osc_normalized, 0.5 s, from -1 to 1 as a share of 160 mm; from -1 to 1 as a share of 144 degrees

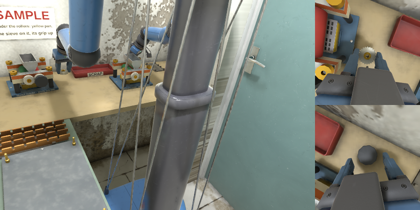R 652 -194 52, 36 27 -89, 60 -80 0, 74. L 566 212 79, 37 5 -93, 13 -99 0, 42. Base. Camera -563 411 572, 70 -50 -51, -52 -85 12

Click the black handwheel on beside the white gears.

[0.056, 0.045, -0.138, 0.000, 0.000, 0.000, -0.58, 0.000, 0.000, 0.000, 0.000, 0.000, 0.000, 0.32, 0.000, 0.000, 0.000]
